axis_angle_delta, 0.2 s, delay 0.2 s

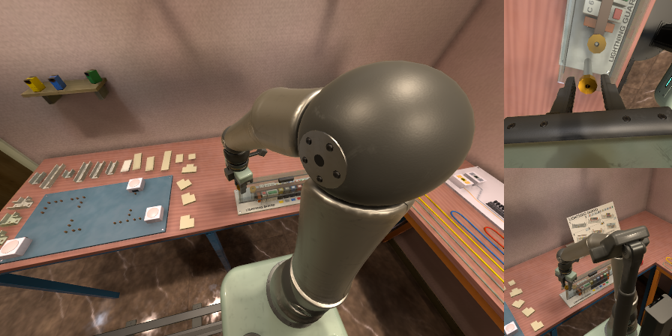R 374 105 115, 0 0 -100, -94 -33 0, 35. Base. Head -12 49. Camera 9 134 632, 65 -13 -75, -20 -98 0

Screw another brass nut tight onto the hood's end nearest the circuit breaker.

position: 0.0 0.0 0.0; rotation: 0.00 0.00 1.00 46.9
base: 0.0 0.0 0.0
head: 0.1 0.0
